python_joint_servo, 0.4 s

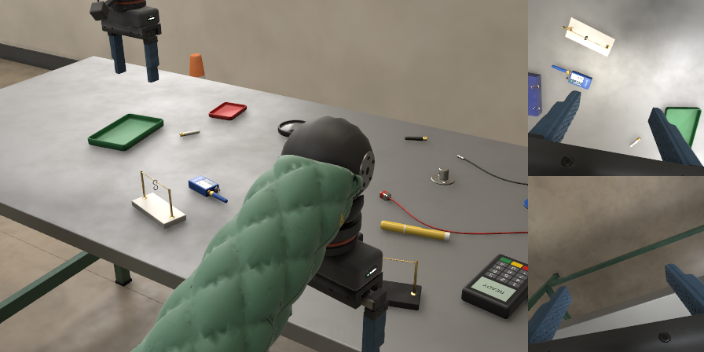R joints -51 81 67 111 90 -106 13, 526 -715 1013, 0 0 -100, 0 100 0, 110. L joints 103 21 -87 89 -78 97 -106, 791 -55 1107, 0 0 -100, -8 100 0, 80. Torso joints 583. Camera 67 -1068 1506, 64 61 -46, 68 -73 -3
right.servo_j([-0.897, 1.418, 1.164, 1.929, 1.567, -1.844, 0.226])
right.gripper.move(0.110)
left.servo_j([1.797, 0.362, -1.525, 1.557, -1.363, 1.696, -1.848])
left.gripper.move(0.080)
torso.move(0.583)

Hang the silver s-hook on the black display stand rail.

right.servo_j([-0.896, 1.418, 1.165, 1.930, 1.567, -1.845, 0.227])
left.servo_j([1.768, 0.247, -1.570, 1.367, -1.398, 1.646, -1.502])
left.gripper.move(0.051)
